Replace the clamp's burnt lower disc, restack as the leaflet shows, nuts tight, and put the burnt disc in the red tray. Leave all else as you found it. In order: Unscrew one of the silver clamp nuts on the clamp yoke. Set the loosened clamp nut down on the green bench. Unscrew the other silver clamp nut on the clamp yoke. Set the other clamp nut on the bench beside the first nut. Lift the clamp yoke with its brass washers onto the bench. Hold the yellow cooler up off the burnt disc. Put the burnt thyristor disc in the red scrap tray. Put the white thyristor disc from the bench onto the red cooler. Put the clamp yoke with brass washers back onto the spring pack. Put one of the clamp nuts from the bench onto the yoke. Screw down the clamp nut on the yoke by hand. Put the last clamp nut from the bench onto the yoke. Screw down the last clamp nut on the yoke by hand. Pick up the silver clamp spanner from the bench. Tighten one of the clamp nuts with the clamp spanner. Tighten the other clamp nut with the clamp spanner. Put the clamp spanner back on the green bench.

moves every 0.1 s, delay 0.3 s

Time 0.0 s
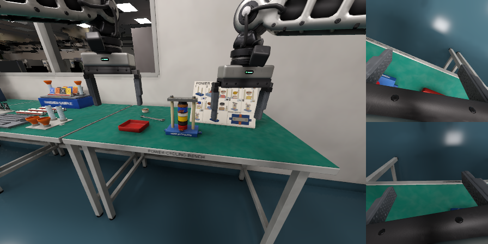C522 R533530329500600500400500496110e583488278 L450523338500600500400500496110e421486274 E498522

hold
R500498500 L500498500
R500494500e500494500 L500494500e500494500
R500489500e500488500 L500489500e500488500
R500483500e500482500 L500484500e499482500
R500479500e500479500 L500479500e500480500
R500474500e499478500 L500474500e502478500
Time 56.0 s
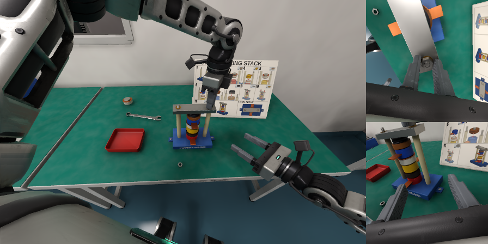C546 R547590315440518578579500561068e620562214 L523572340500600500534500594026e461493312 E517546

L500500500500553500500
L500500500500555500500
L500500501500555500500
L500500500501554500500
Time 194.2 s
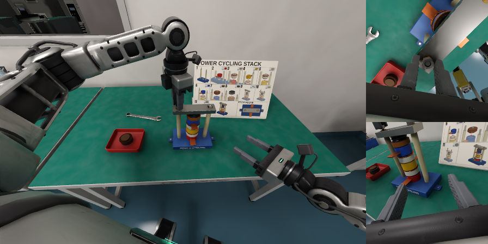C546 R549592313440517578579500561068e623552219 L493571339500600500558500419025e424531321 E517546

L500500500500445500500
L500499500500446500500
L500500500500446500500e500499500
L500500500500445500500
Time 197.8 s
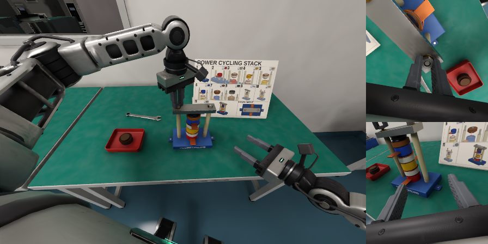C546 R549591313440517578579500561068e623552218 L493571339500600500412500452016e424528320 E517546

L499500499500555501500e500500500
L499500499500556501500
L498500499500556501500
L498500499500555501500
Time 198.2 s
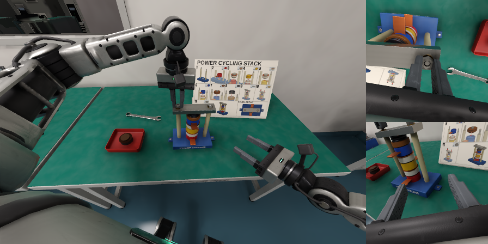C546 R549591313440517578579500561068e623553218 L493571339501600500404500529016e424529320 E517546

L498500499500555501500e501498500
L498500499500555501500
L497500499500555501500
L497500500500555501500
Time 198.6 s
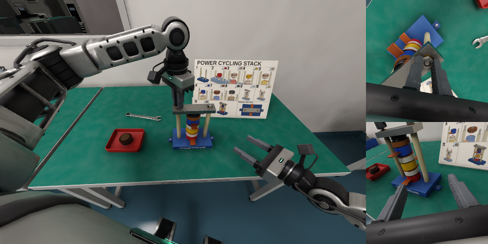C546 R549591313440517578579500561068e623553218 L493571339501600500455500590016e424529320 E517546

L497500500500555501500
L497500500501555501500e501497500
L497500501501555501500
L497500501501555501500
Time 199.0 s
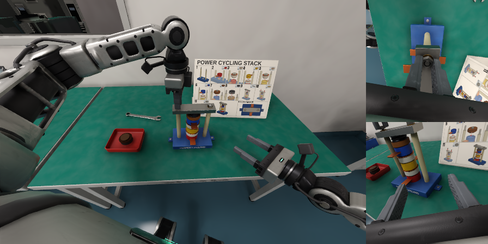C546 R549591313440517578579500561068e623552218 L493571339501600500534500594016e424530321 E517546

L498500501501555501500
L498500501501555501500
L498500501501555501500
L498500502500555501500e500499500
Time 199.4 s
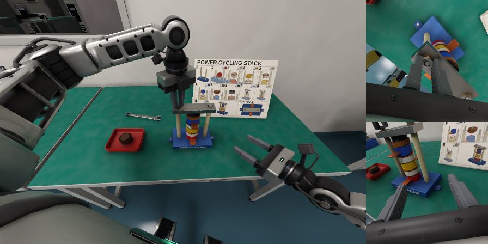C546 R549591313440517578579500561068e623552218 L493571339501600500591500541016e424530321 E517546

L499500502500555501500
L499500502501555500500
L499500502501555500500
L499500501500551500500e499499501
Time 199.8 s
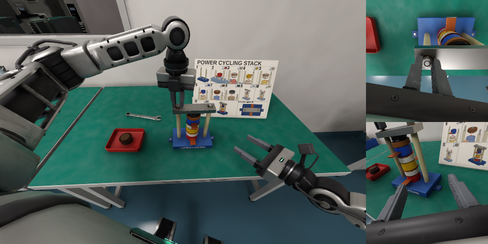C546 R549591313440517578579500561068e623553219 L493571339500600499593500463016e424530321 E517546

L500500501500533500500
L500500501
L500500501500502500500
hold
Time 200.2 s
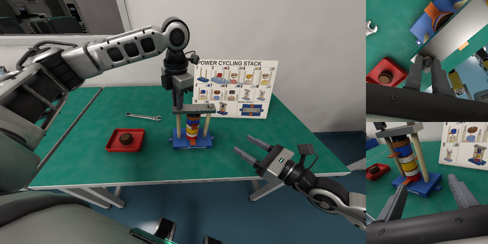C546 R549592313440517578579500561068e623553219 L493572339500600500549500413016e424531321 E517546

L500500501500500500510
L500500501500500500509
hold
hold
L500500500500496500500
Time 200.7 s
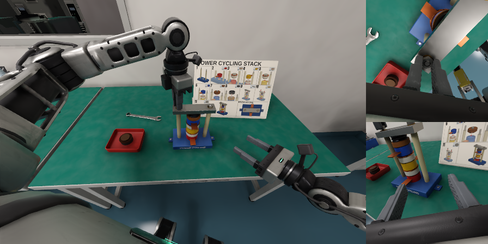C546 R549592313440517578579500561068e623553219 L493572339500600500547500412026e424531321 E517546

L500500500500477500500
L500500500500457500500
L500500499500448500500e500498501
L500500499500446500500
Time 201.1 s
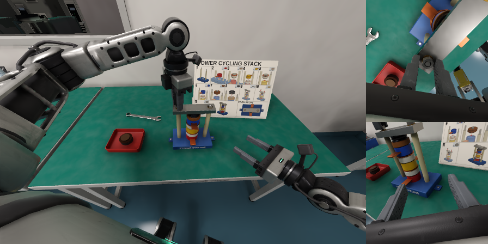C546 R549592313440517578579500561068e623553219 L493572339500600500552500415025e424531321 E517546

L500500500500445500500
Re501500500 L500500500500445500500e500498500
L500500500500446500500
L500499500500446500500
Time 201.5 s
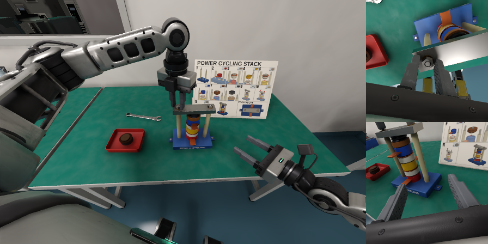C546 R549592313440517578579500561068e623553219 L493572339500600500597500474025e424531321 E517546

L500500500500445500500
L500500500500445500500e501497500
L500500500500446500500
L500500500500446500500
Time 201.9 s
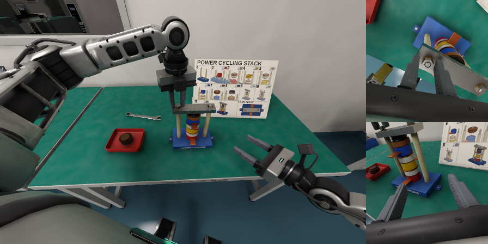C546 R549591313440517578579500561068e623552219 L493571339500600500586500552025e424530320 E517546

L500500500500445500500
L500500500500445500500
L500500500500445500500e500498500
L500500500500446500500
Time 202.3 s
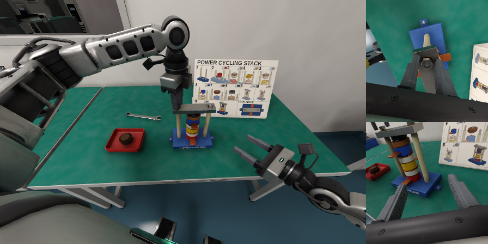C546 R549591313440517578579500561068e623552219 L493571339500600500522500598025e424529320 E517546

L500500500500446500500
L500501500500445500500e500499500
L500500500500445499500
L500500500500445499500
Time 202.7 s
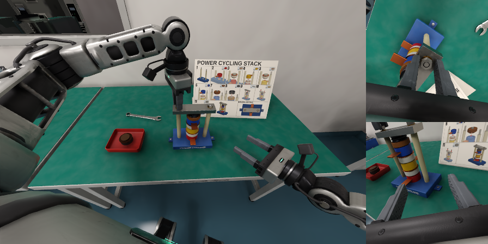C546 R549591313440517578579500561068e623552219 L493571339500600500445500584025e424530321 E517546

Re501500500 L500500500500446500500e500497500
L500500500500446500500
L500499500500445500500
L500500500500445500500
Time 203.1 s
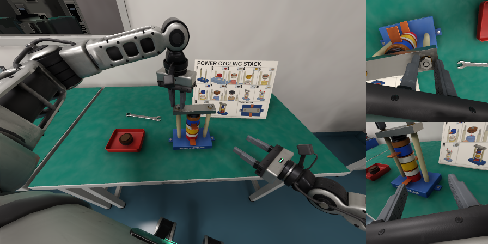C546 R549592313440517578579500561068e623552219 L493572339500600500402500518025e424529320 E517546

L500500500500446500500e501496500
L500500500500449500500
L500500500500467500500
L500500500
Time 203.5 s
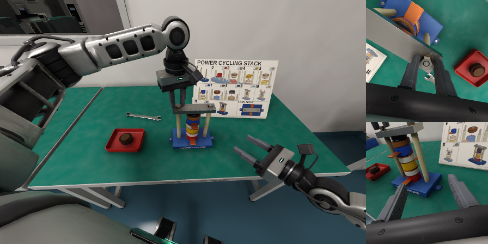C546 R549591313440517578579500561068e623552219 L493571339500600500419500441025e424528320 E517546

hold
L500500500501500499475
hold
L500500500500500500500
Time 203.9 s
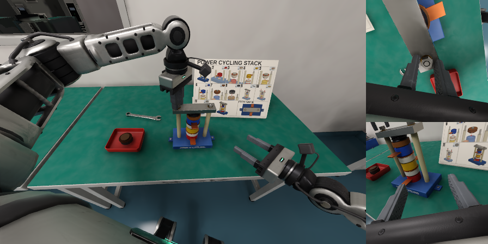C546 R549591313440517578579500561068e623552219 L493571339500600500447499415025e424527320 E517546

hold
L500500500500504500500
L500500500500523500500
L500500499500543500500
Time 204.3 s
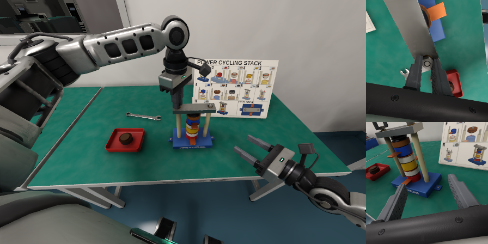C546 R549591313440517578579500561068e623552219 L493571339500600500448500415016e424527320 E517546

L500500499500553501500
L500500499500554501500e500499500
L499500499500554501500
L499500499499555501500
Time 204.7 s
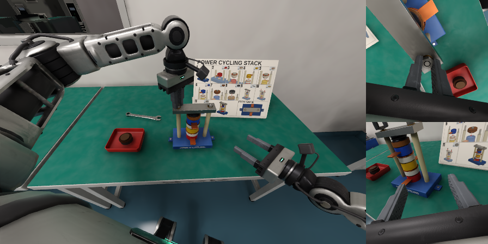C546 R549591313440517578579500561068e623552219 L493571339501600500417501444016e424528320 E517546

L499500499499555501500
L499500499500555501500
L498500499500554501500e500500500
L498500499500554501500
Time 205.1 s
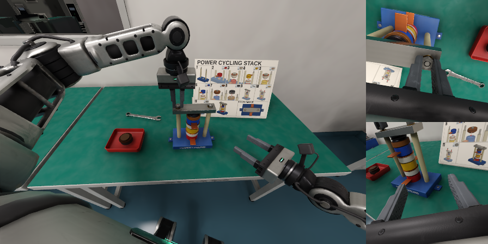C546 R549591313440517578579500561068e623552219 L493571339500600500402500521016e424529320 E517546

L498500499500555501500
L498500499500555501500e501498500
L498500500500555501500
L498500500500554501500
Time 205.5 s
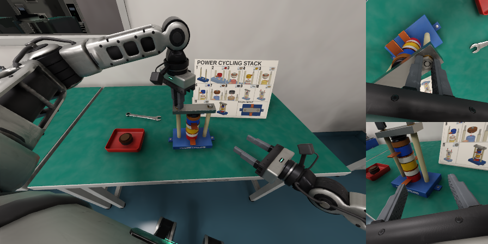C546 R549591313440517578579500561068e623552219 L493571339501600500447500585016e424530320 E517546

L497500500500554501500
L497500500500554501500
L498500501500555501500e500499500
L498500501501555501500
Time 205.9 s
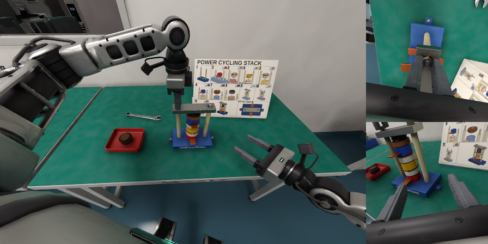C546 R549591313440517578579500561068e623552219 L493571339501600500524500597016e424529320 E517546

L498500501501554501500
L498500501501554501500
L498500501500554501500e501499500
L498500501500555501500
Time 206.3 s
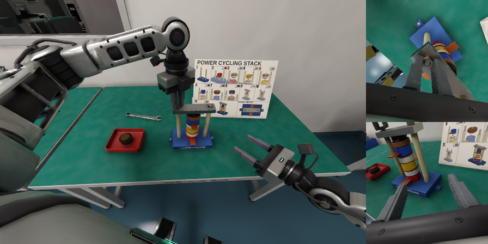C546 R549591313440517578579500561068e623552219 L493572339501600500587499549016e424530321 E517546

L499500501501555500500
L499500501501554500500
L499500501500554500500e500499501
Re499503498 L499500501500551501500
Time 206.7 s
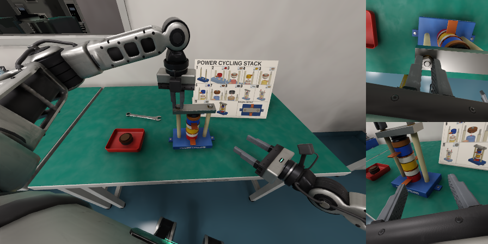C546 R549591313440517578579500561068e623552219 L493572339500600500596500471016e424531321 E517546

L499500501500532500500
L500500501501512500500
hold
hold
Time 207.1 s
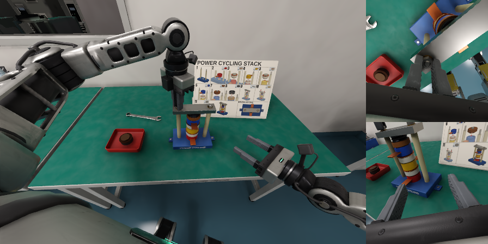C546 R549591313440517578579500561068e623553219 L493572339500600500551500414016e424531321 E517546

L500500501500500500510
L500500501500500500509
hold
hold
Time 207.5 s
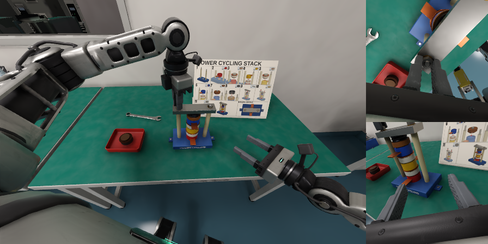C546 R549591313440517578579500561068e623553219 L493572339500600500547500412016e424531321 E517546

L500500499500496500500
L500500499500477500500
L500500500500457500500
L500500500500448500500e500498501
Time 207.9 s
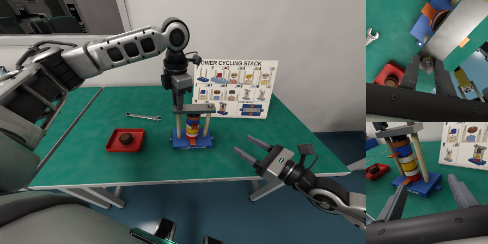C546 R549591313440517578579500561068e623553218 L493572339500600500547500412025e424531321 E517546

L500500500500446500500
L500500500500445500500
L500500500500445500500e500499501
L500500500500446500500
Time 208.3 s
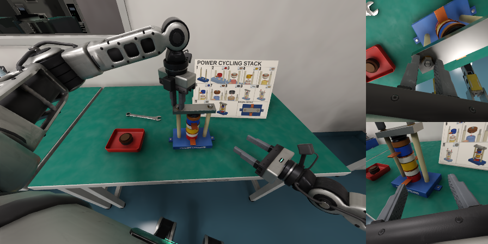C546 R549592313440517578579500561068e623553219 L493572339500600500589500455025e424531320 E517546

L500500500500446500500
Re501500500 L500500500500445500500e500498500
L500500500500445500500
L500500500500445500500
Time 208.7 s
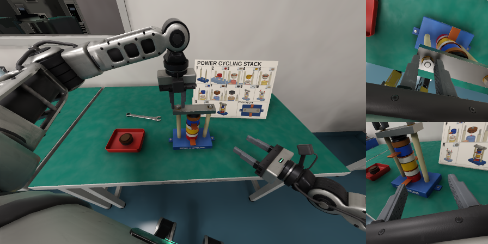C546 R549592313440517578579500561068e623553219 L493572339500600500594500533025e424531321 E517546

L500500500500446500500
L500500500500446500500e500498500
L500500500500445500500
L500500500500445500500
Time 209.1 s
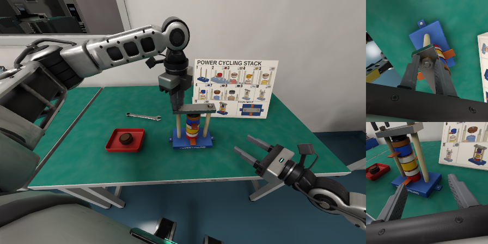C546 R549591313440517578579500561068e623552219 L493572339500600500541500591025e424530321 E517546

L500500500500446500500e498498499
L500500500500446499500
L500500500500445500500
L500500500500445500500
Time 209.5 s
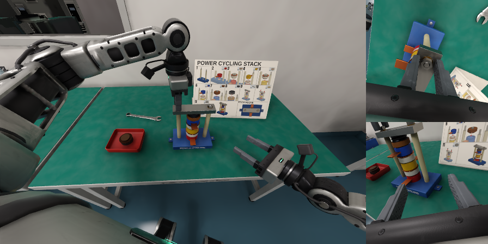C546 R549592313440517578579500561068e623553219 L493572339500600500463500593025e424530320 E517546

L500500500500445500500e500498500
L500500500500446500500
L500500500500446500500
L500500500500445500500e500499500
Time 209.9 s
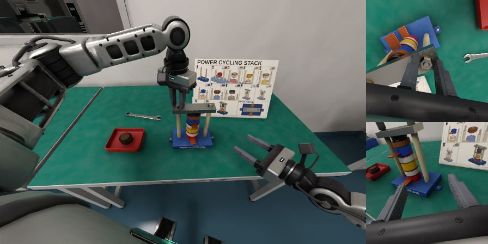C546 R549591313440517578579500561068e623552219 L493571339500600500407500537025e424528320 E517546

L500500500500445499500
L500500500501445499500
L500500500500449500500e500498500
L500500500500468500500
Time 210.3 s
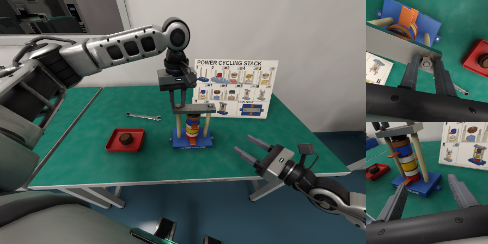C546 R549591313440517578579500561068e623552219 L493572339500600500409500459025e424529320 E517546

L500500500500488500500
hold
L500500500500501500475
hold
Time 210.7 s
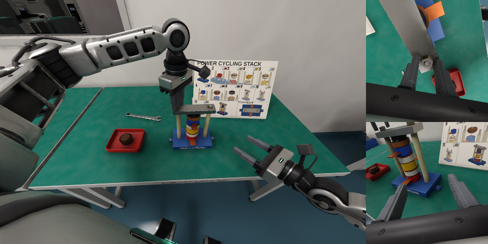C546 R549592313440517578579500561068e623552219 L493572339500600500447500415025e424529320 E517546

hold
hold
L500500499500503500500
L500500499500522500500
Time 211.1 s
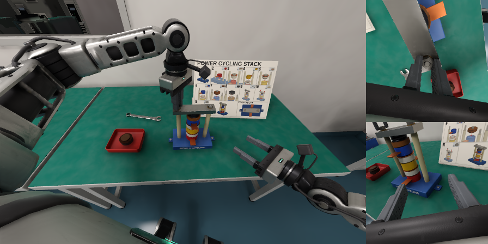C546 R549592313440517578579500561068e623552219 L493572339500600500447500415016e424529320 E517546

L500500499500543500500
L500500499500553500500
L500500499500555500500e501499500
L500500499500556501500
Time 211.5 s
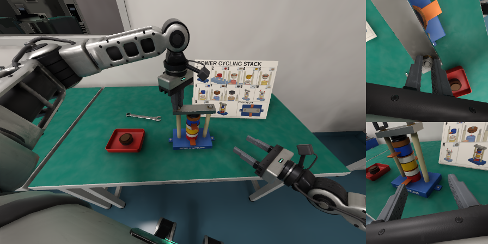C546 R549592313440517578579500561068e623552219 L493572339500600500424500435016e424529320 E517546

L499500499500556501500
L499500499500555501500
L499500499499555501500
L498500499500556501500e501497500
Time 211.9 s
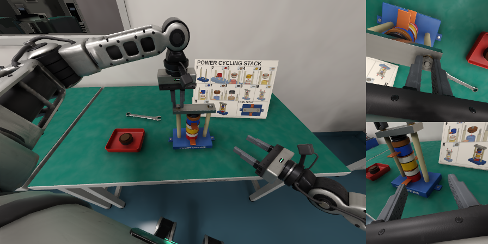C546 R549591313440517578579500561068e623552219 L493572339500600501401500511016e424529320 E517546

L498500499500556501500
L498500499500555501500
L498500499500555501500
L497500499500555501500
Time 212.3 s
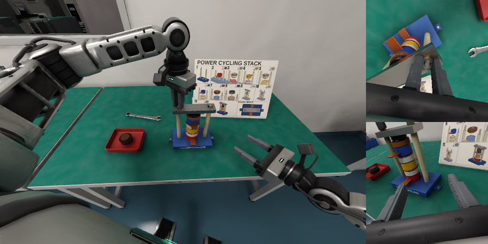C546 R549591313440517578579500561068e623552219 L493572339501600500439500579016e424529320 E517546

L497500500500555501500
L497500500500555501500e501497500
L497500500501555501500
L497500501501556501500
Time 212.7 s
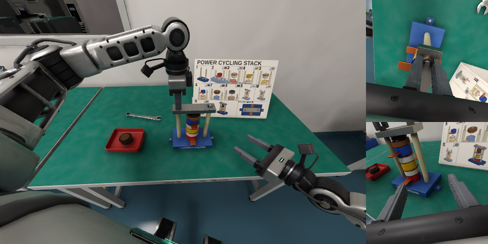C546 R549591313440517578579500561068e623552219 L493572339501600500515500599016e424530320 E517546

L497500501501556501500
L498500501501555501500
L498500501501555501500
L498500501501555501500e501497500
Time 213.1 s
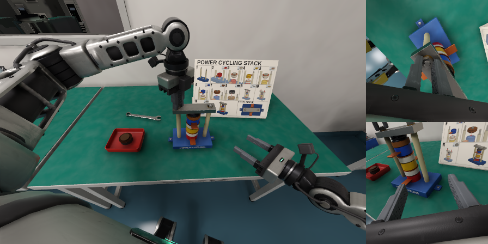C546 R549591313440517578579500561068e623552219 L493572339501600500582499557016e424530321 E517546

L498500502500555501500
L499500502500555501500
L499500502501551500500
L499500501501533500500
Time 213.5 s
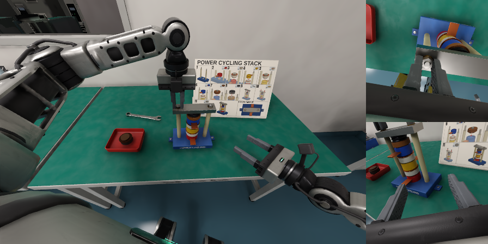C546 R549591313440517578579500561068e623552219 L493572339500600500598500481016e424530321 E517546

L499500501500514500500
hold
hold
L499500501501501500510
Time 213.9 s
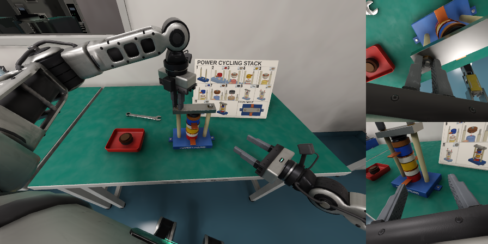C546 R549591313440517578579500561068e623552219 L493572339500600500578500437017e424531321 E517546

L499500501501501500509
L500500501500501500500
hold
hold
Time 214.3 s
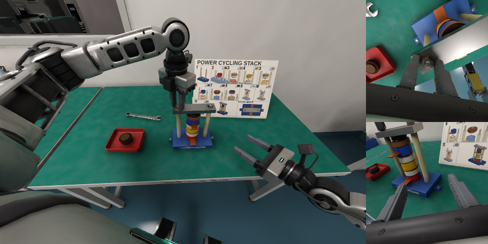C546 R549591313440517578579500561068e623552219 L493572339500600500577500437026e424531320 E517546

hold
L498490501
L495481503500498500506
L486483510500488500500
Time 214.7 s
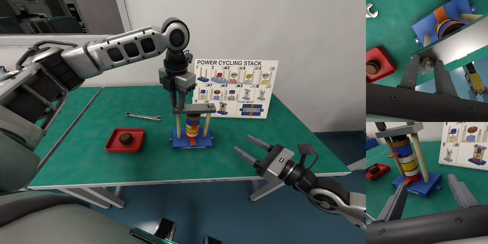C546 R549591313440517578579500561068e623552219 L493572339500600500577500436026e424531321 E517546

L476493518500477500506e485495495
L465507527500472500500e478499492
L459518531500471500505
L461525529500464500500
